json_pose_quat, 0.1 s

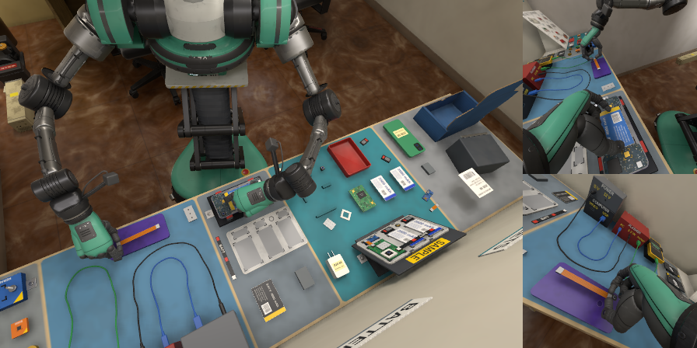R 600 -228 24, -3 9 -100, 94 35 1, 2, tips 18 34 106, 19 57 108, 6 45 64, -10 43 57, -22 42 52. L 485 94 48, -38 -16 -91, -39 92 0, 43, tips 15 -6 125, 16 -84 126, 6 -44 63, -10 -43 57, -22 -41 51. Base. Camera 800 84 754, -47 9 -88, 9 99 6
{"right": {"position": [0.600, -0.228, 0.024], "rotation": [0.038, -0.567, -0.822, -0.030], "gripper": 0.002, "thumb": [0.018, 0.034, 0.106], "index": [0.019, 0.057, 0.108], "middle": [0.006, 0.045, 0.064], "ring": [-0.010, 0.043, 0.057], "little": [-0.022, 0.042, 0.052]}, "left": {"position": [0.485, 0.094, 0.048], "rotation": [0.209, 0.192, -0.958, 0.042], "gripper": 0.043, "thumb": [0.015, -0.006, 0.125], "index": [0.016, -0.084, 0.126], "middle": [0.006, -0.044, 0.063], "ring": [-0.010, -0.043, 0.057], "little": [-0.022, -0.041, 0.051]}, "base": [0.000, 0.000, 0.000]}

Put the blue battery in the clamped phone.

{"right": {"gripper": 0.000, "thumb": [0.018, 0.039, 0.104], "index": [0.019, 0.052, 0.106], "little": [-0.021, 0.041, 0.052]}, "left": {"position": [0.485, 0.094, 0.042], "gripper": 0.028, "thumb": [0.017, -0.036, 0.121], "index": [0.018, -0.055, 0.121], "ring": [-0.010, -0.043, 0.056], "little": [-0.021, -0.042, 0.052]}}
